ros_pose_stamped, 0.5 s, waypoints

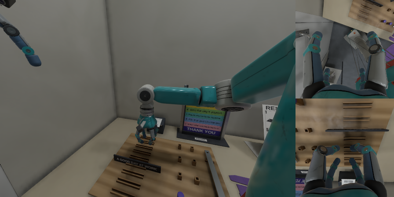R 419 -351 136, -2 0 -100, 95 -30 -2, 38, tips 0 -26 123, 26 0 123, 0 26 123, -26 0 123. L 419 6 465, 0 0 -100, 0 -100 0, 126, tips 0 73 123, 73 0 123, 0 -73 123, -73 0 123. Base. Head -46 17. Camera 141 -67 455, 66 -68 -30, -72 -70 0
right_pose: {position: {x: 0.4190, y: -0.3512, z: 0.1364}, orientation: {x: -0.807, y: -0.590, z: 0.008, w: 0.008}}
right_gripper: {position: 0.0382}
right_thumb: {thumb_x: 0.0000, thumb_y: -0.0255, thumb_z: 0.1235}
right_index: {index_x: 0.0262, index_y: 0.0000, index_z: 0.1229}
right_middle: {middle_x: 0.0000, middle_y: 0.0260, middle_z: 0.1234}
right_ring: {ring_x: -0.0260, ring_y: 0.0000, ring_z: 0.1232}
left_pose: {position: {x: 0.4186, y: 0.0063, z: 0.4653}, orientation: {x: -1.000, y: 0.000, z: 0.001, w: 0.000}}
left_gripper: {position: 0.1261}
left_thumb: {thumb_x: 0.0000, thumb_y: 0.0727, thumb_z: 0.1231}
left_index: {index_x: 0.0728, index_y: 0.0000, index_z: 0.1231}
left_middle: {middle_x: 0.0000, middle_y: -0.0728, middle_z: 0.1231}
left_ring: {ring_x: -0.0728, ring_y: 0.0000, ring_z: 0.1231}
base: {forward: 0.0000, left: 0.0000, turn_left: 0.000}
head: {pan: -0.800, tilt: 0.302}

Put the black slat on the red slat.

right_pose: {position: {x: 0.4369, y: -0.2930, z: 0.0701}, orientation: {x: -0.807, y: -0.590, z: 0.006, w: 0.007}}
right_gripper: {position: 0.0383}
right_index: {index_x: 0.0261, index_y: 0.0000, index_z: 0.1229}
right_middle: {middle_x: 0.0000, middle_y: 0.0261, middle_z: 0.1235}
right_ring: {ring_x: -0.0263, ring_y: 0.0000, ring_z: 0.1233}
left_pose: {position: {x: 0.4185, y: 0.0063, z: 0.4653}, orientation: {x: -1.000, y: 0.000, z: 0.001, w: 0.000}}
base: {forward: 0.0000, left: -0.0001, turn_left: 0.000}
